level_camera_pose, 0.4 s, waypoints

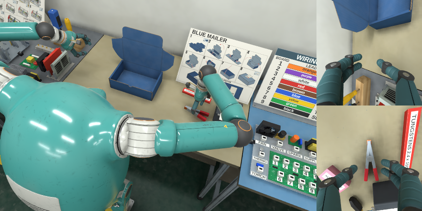R 241 875 645, 0 100 -1, 51 1 86, 54, tips 0 -36 145, 12 35 146, -12 35 146. L -334 748 908, 46 74 49, -28 64 -71, 34, tips 0 26 145, 12 -25 147, -12 -25 146. Base. Camera 1734, 4 80 59, 100 -5 0
R560719411500600499551501586054t500500500i500500500m500500500 L416687477546574549472564429034t500500500i500500500m500500500 B500500500

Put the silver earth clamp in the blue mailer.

R561725412500600499551501586055 L416687477546574549472565429033
